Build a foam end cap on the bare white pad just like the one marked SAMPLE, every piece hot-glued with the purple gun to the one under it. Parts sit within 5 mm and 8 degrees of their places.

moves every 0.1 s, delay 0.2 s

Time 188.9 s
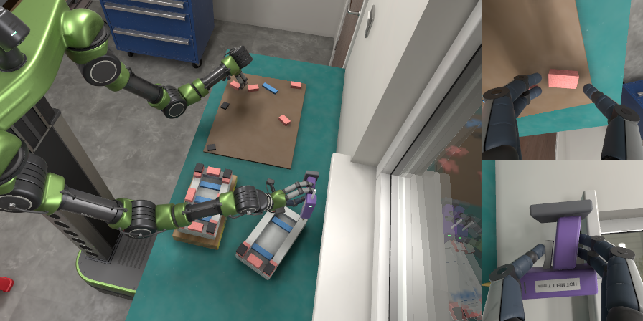C557 R559776396596500529500400501047t500465645i512531646m488527647e421769368 L495813563513598516422500563064t500541645i512460646m488460646e431774496

R498498499
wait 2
R499503500t500509498i500495499m500494498 L500505500t500495500i500505500m500505500
R500508500t500511498i500494499 L500512501
R500510500t500512498i500493499m500492498 L500514501t500495500i500505500m500505500
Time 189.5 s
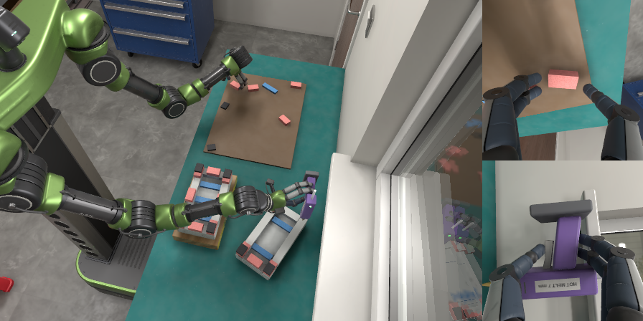C557 R559775396596500529500400501047t500465645i512531646m488527647e421770368 L495813563513598516422500563064t500541645i512460646m488460646e431774496

R499508499501500500500 L499511501t500495500i500505500m500505500
R497504497 Lt500495500i500505500m500505500
R495501494i500494499 Lt500499500i500501500m500501500
R494498493 Lt500495500i500504500m500503500
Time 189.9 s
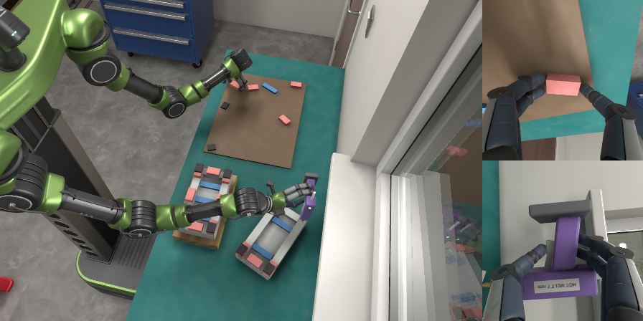C557 R560779396596500529500400500043t500468645i512529646m488525646e421770368 L496818564513598516422500563051t500534645i512466646m488466646e431774496

R494498493 Lt500492498i500506499m500506499
R495499495 Lt500490498i500508499m500508499
Lt500492498m500507499
Lm500507499
